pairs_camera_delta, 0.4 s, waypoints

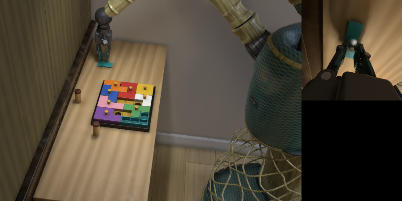R -247 -235 2158, -7 76 65, 99 12 -3, 27. Camera 1291, 7 -75 -65

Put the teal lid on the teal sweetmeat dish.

position x=-1 y=+10 z=+9 rotation rx=+0.0 ry=-0.4 rz=-0.3
